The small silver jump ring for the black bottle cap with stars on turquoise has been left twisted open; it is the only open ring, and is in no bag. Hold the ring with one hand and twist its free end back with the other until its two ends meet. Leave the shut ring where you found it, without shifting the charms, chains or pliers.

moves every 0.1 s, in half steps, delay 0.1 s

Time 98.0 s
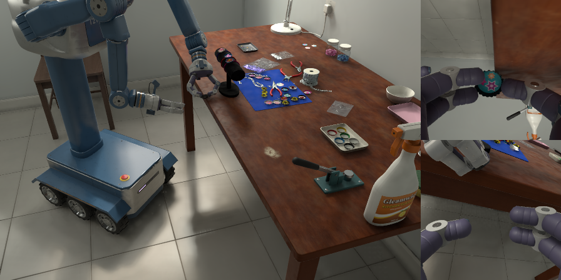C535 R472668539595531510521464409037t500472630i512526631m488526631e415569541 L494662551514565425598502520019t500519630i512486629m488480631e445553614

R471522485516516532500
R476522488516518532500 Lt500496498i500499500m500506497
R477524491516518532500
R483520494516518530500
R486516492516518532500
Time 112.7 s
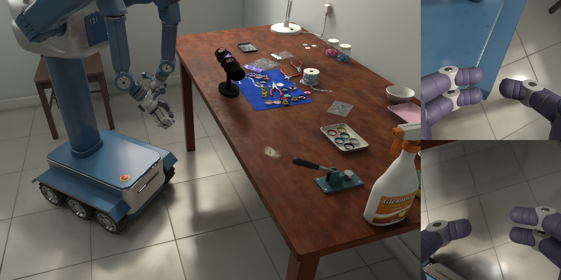C535 R463679534566575501502500400037t500472630i512526631m488526631e411555550 L424711633454586522519485597015t500517629i512484630m488484630e454580609

L510592447476528494500
L512586442476528492500
L517580438475524490500
L521570432476522488500
L527564425475520486500
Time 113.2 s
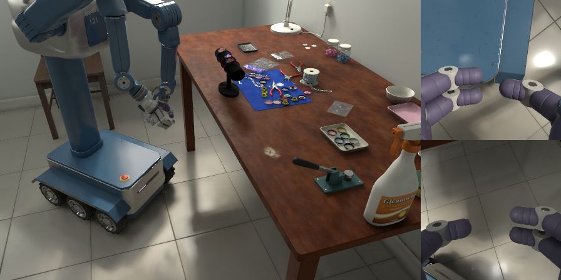C535 R463679534566575501502500400037t500472630i512526631m488526631e411555550 L428735619462591516543502590015t500517629i512484630m488484630e452601606

L534550421477516483500
L540540419477512483500
L545528417477510483500
L550518417478508483500
L555506415478506481500
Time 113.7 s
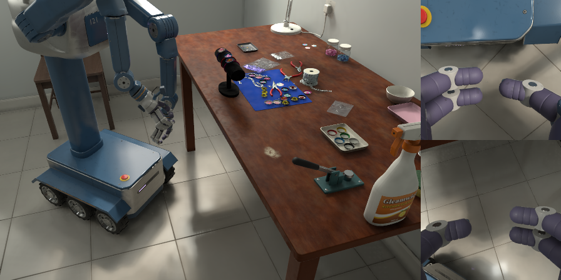C535 R463679534566575501502500400037t500472630i512526631m488526631e411555550 L439749597476597502556512582015t500517629i512484630m488484630e448611604

L556496421480504482500
L548490435484502485500
L535488452487502488500
L521488471490500491500
L511490485493500494500
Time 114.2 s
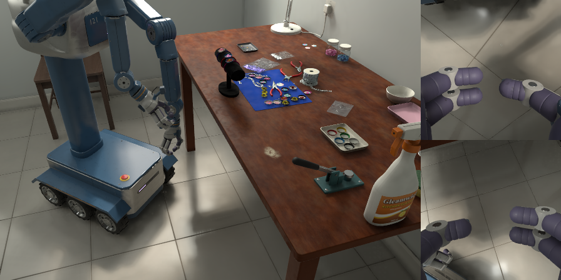C535 R463679534566575501502500400037t500472630i512526631m488526631e411555550 L453750577489599489562515577015t500517629i512484630m488484630e446613603

L502490495
hold
hold
hold
R497500503 L492494507
R497504503e507524485 L492500507e506522511
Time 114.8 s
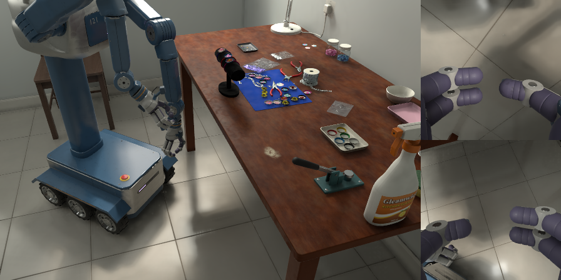C535 R463679534566575501502500400037t500472630i512526631m488526631e411555550 L455750574492599486562515577015t500517629i512484630m488484630e446613603

R499512503e507532485 L494506507e506530511
R499520503e505540485 L494514507e505536509
R497526503e504546483 L494520507e505542509
R497534503e504552483 L494528507e505550509
R497540503e506560483 L494534507e506556511
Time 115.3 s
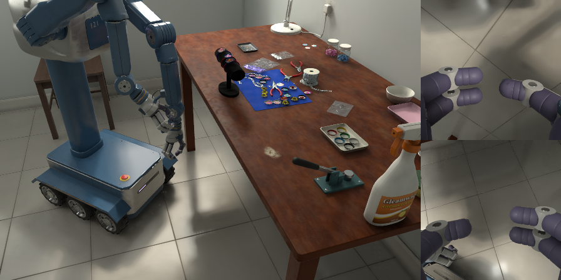C535 R463683534566575501502500400037t500472630i512526631m488526631e411559550 L455754574492599486562516577015t500517629i512484630m488484630e446618603

R499546503e508564482 L494540507e504564511
R499554503e509570479 L494548507e505572513
R499554503e509572479 L496548506e505570513
R497548503e508566482 L496542506e504566511
R497540503e505558485 L494534507e504556509
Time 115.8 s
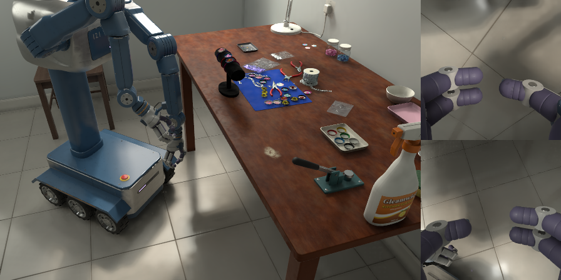C535 R463696534566575501502500400037t500472630i512526631m488526631e412572549 L455767574492599486562516577015t500517629i512484630m488484630e446631604

R497540503e505560485 L494536507e504558509
R499542503e505562485 L496538506e504560509
R499544503e505562485 L496538506e504560509
R499544503e505564485 L495538504e504562509
R496542501e505560485 L493536505e503558507
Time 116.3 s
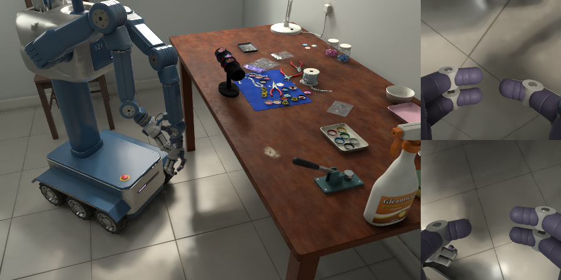C535 R463707534566575501502500400037t500472630i512526631m488526631e412584549 L455779574492599486562516577015t500517629i512484630m488484630e446643604

R496542501e505560485 L494538507e504560509
R497544503e507564485 L496540506e504562509
R499542503e506562487 L496538506e504560509
R499544503e505562485 L496538506e504560509
R499542503e505560485 L495536504e504558509
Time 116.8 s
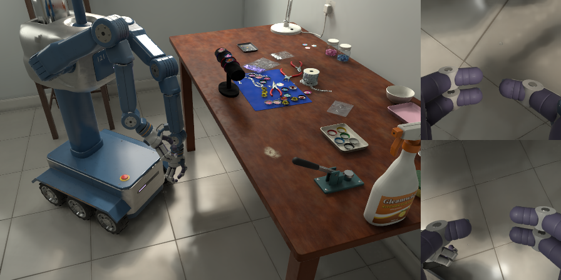C535 R462719534566575501502500400037t500472630i512526631m488526631e412596549 L455791574492599486562516577015t500517629i512484630m488484630e446655604

R497542503e505560485 L495536504e504558509
R498538501e504556488 L495534504e503556507
R498540501e506560487 L496536506e503558507
R499544503e505562485 L496540506e504562509
R497544503e506562487 L496538506e504560509
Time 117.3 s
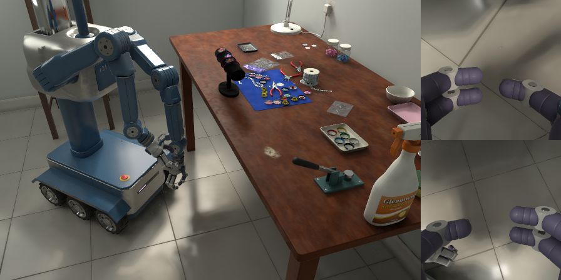C535 R463731534566575501502500400037t500472630i512526631m488526631e412607549 L455802574492599486562516577015t500517629i512484630m488484630e446666604

R497544503e506562487 L495540504e503560507
R499542503e506562487 L497538503e503560507
R499544503e506562487 L495540504e504560509
R498544501e506560487 L496538506e504560509
R498542501e506560487 L496538506e503558507
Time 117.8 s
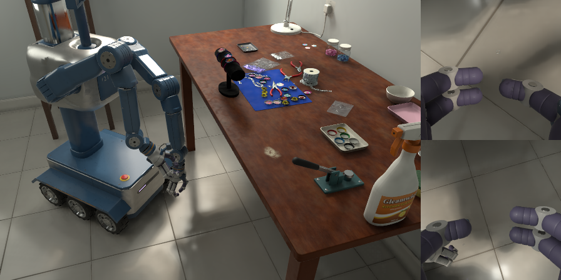C535 R463742534566575501502500400037t500472630i512526631m488526631e412619549 L455814574492599486562516577015t500517629i512484630m488484630e446678604

R498542501e506560487 L498538505e503560507
R499542503e506560487 L497540503e503560507
R497546503e508562486 L497542503e504562509
R499544503e506562487 L495540504e503560507
R498542501e506560487 L498538505e503558507
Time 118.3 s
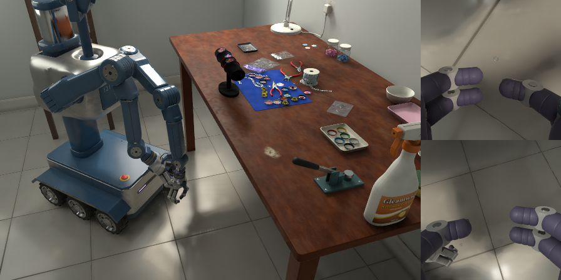C535 R462754534566575501502500400037t500472630i512526631m488526631e412631549 L455826574492599486562516577015t500517629i512484630m488484630e446690604

R498540501e504560488 L497536503497500499500e503558507
R499542503e505560490 L495536504e503556507
R499536503e503554492 L495532504e502552506
R498530501e502548493 L496526506e503546503
R498524501e503542490 L498520505e504540505
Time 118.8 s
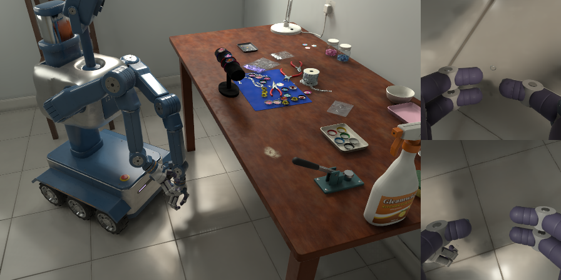C535 R463765534566575501502500400037t500472630i512526631m488526631e411642549 L455836574492599486562516577015t500517629i512484630m488484630e446700604

R499514503e505532490 L498510505
R499506503 L496502506
hold
hold
hold
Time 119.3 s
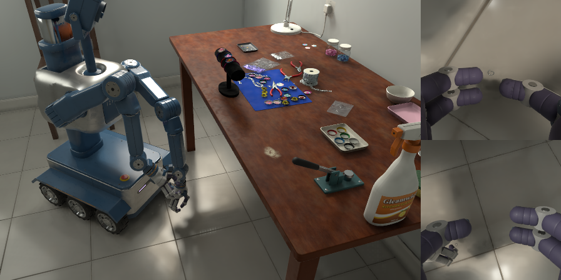C535 R462769534566575501502500400037t500472630i512526631m488526631e411646549 L455840574492599486562516577015t500517629i512484630m488484630e446704603

hold
R498506501e507524489 L495502504e503522507
R498516501e507534489 L495512504e503532507
R499518503e507536489 L496514506e503534507
R499508503 L498504505
hold
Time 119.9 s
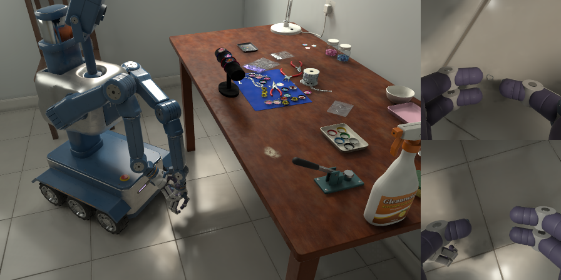C535 R462772534566575501502500400037t500472630i512526631m488526631e411648549 L455843574492599486562516577015t500517629i512484630m488484630e446707603

hold
hold
hold
L499502496502500499500
L504512488507500497500
L509520484511500494500
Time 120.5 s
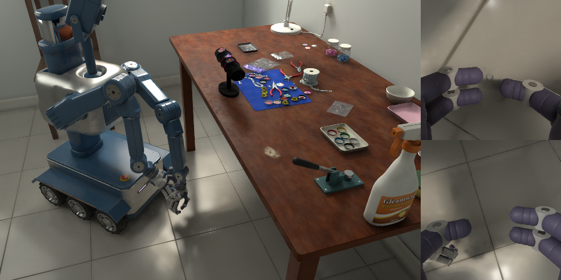C535 R462772534566575501502500400037t500472630i512526631m488526631e411649549 L455844573492599486562516577015t500517629i512484630m488484630e446708604

L511522485512500493500
L510522486512500493500
L507522489511500494500
L503518492
L501512497503500497500
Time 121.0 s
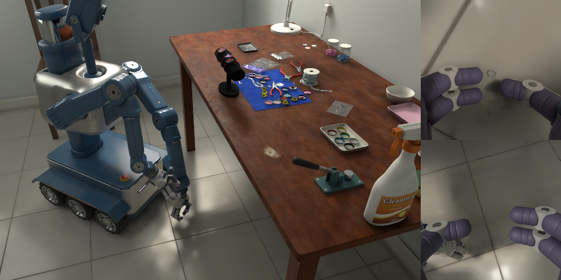C535 R462772534566575501502500400037t500472630i512526631m488526631e411649549 L458850569497600496563505578015t500517629i512484630m488484630e442719605

L498506501
hold
hold
hold
L497498503
L497502503
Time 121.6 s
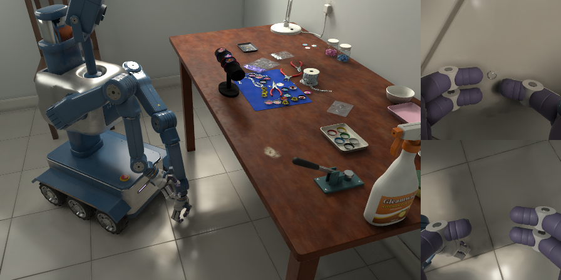C535 R462772534566575501502500400037t500472630i512526631m488526631e411649549 L459852569498600498563503578015t500517629i512484630m488484630e441722606

L497504503
L499502503
hold
hold
Lt500495501i500505500m500505500
hold
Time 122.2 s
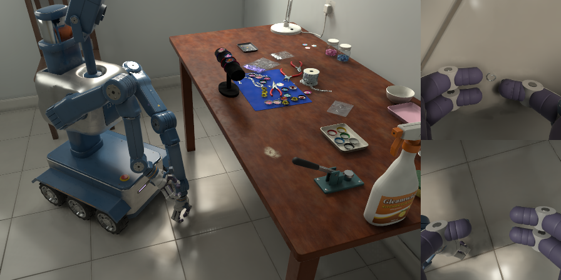C535 R462772534566575501502500400037t500472630i512526631m488526631e411649549 L459853569498600498563503578015t500516628i512484630m488484630e440723606

hold
Lt500497501i500505500m500505500
Lt500497501
Li500504501m500505501
Lt500502500i500505500m500505500
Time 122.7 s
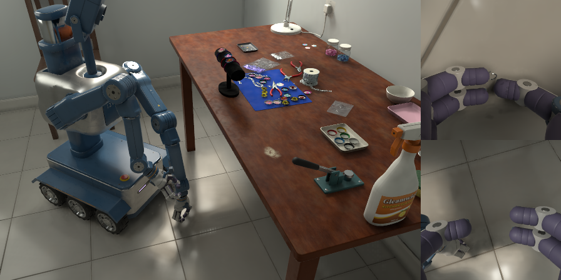C535 R462772534566575501502500400037t500472630i512526631m488526631e411649549 L459853569499600498563503578003t500511629i512491630m488491630e440724606

Li500505500
Lt500499499i500501499m500501499
Lt500496499i500501499m500501499
hold
hold
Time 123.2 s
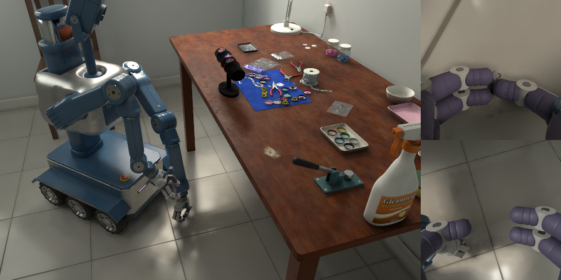C535 R462772534566575501502500400037t500472630i512526631m488526631e411649549 L459853569499600497563503578000t500510628i512494629m488494629e440724606

Li500501500m500501500
Lt500499500
hold
Lm500501500
Li500501500
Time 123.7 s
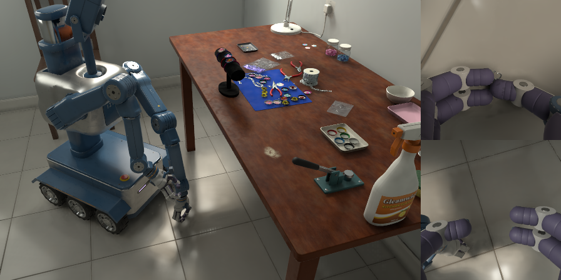C535 R462772534566575501502500400037t500472630i512526631m488526631e411649549 L459854569499600497563503578000t500508628i512495629m488495629e440724606

Lm500501500
Lt500499500
hold
Lm500501500
hold
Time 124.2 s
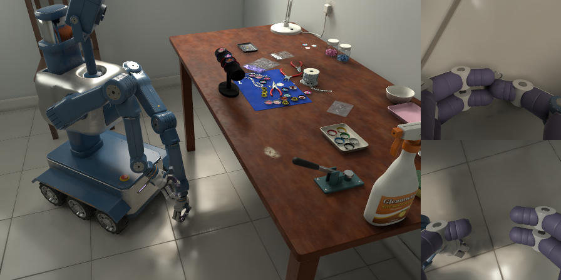C535 R462772534566575501502500400037t500472630i512526631m488526631e411649549 L459854569499600497563503578000t500507627i512495629m488495629e440724606

hold
hold
L495496504
Lt500501501i500499501m500499501
L497494503t500505501i500495501m500494501
